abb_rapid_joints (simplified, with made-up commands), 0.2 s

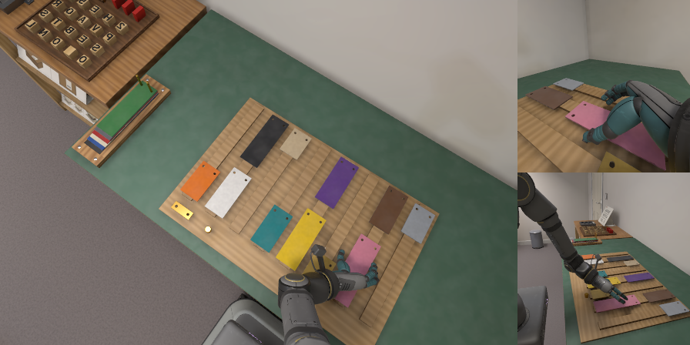R joints -15 16 11 139 79 -56 26, 462 18 896, 72 3 -69, 15 -98 11, 65, tips 12 1 105, 18 78 105, 4 79 105. Torso joints 511. Base. Camera 246 194 1702, 30 17 -94, 59 -81 4
MoveAbsJ [-14.5,16.5,10.6,139.1,79.3,-56.1,26.2], v10, fine, tool0;
g_MoveTo 64.9;
Set_thumb [12.2,0.7,104.9];
Set_index [18.2,77.7,105.2];
Set_middle [3.8,78.7,104.9];
Set_torso [510.7];
Set_base [0.0,0.0,0.0];

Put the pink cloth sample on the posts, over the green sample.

MoveAbsJ [-13.5,17.8,9.4,140.0,75.6,-55.4,29.4], v80, fine, tool0;
g_MoveTo 65.3;
Set_thumb [12.2,0.4,104.9];
Set_index [18.2,77.8,105.2];
Set_middle [3.8,78.8,104.8];
Set_base [0.0,-0.1,0.0];
